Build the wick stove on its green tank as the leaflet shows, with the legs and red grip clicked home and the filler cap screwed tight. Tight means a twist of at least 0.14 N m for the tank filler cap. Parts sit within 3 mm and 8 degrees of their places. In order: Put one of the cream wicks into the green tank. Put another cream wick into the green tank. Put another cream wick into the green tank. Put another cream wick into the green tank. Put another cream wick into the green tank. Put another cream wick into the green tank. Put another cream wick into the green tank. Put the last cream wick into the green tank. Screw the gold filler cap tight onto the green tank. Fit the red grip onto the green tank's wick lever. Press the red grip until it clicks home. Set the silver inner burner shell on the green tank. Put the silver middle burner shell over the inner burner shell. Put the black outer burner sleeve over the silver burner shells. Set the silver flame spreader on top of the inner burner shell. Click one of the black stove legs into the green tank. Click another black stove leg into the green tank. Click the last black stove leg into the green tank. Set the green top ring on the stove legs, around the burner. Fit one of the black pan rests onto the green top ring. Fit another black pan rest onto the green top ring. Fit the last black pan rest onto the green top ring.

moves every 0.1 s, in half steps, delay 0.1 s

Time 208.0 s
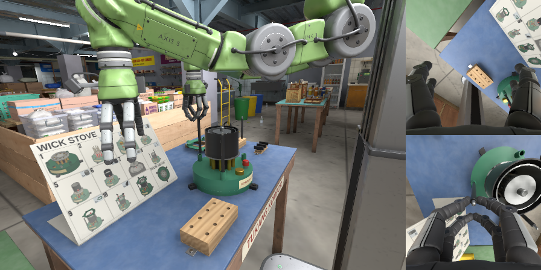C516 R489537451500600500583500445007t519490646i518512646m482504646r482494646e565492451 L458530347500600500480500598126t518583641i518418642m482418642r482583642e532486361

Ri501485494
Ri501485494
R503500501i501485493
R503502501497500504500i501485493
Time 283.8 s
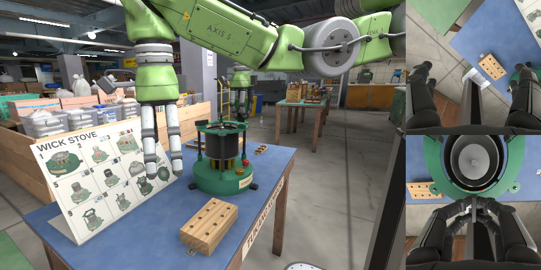C516 R532531427500600500555500583002t519492646i518510646m482509646r482491645e606492435 L480530333500600500480500598126t518583641i518418642m482418642r482583642e553488347

R503504501
R504512500500498500500
R504520500
R503524501
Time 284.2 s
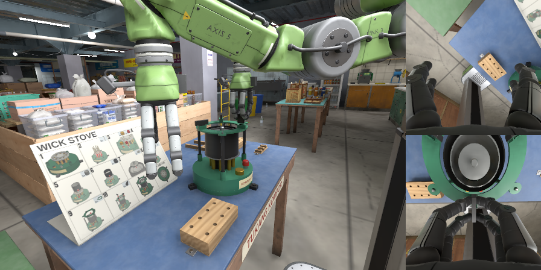C516 R532533428500600500554500584002t519492646i518510646m482509646r482491645e606492435 L480530333500600500480500598126t518583641i518418642m482418642r482583642e553488347

R503524501
R503524501
hold
hold
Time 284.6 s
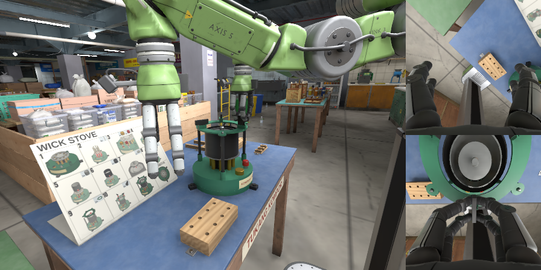C516 R533534427499600500554500584002t519493645i518511645m482509645r482492645e606494435 L481529333500600500480500598126t518583641i518418642m482418642r482583642e553488347

R502502504
R502484504
R501482502
hold
